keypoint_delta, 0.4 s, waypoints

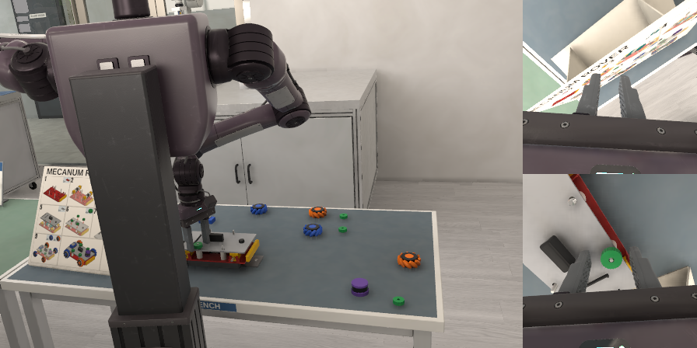R -228 608 1250, 0 100 0, -68 0 -73, 46. L -512 350 1393, 0 100 0, 49 0 -87, 22. Base. Camera 1482, -3 32 95, 100 9 0

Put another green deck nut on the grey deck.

R504458502500500501502500498 L499500500501500499501500499 B500500500
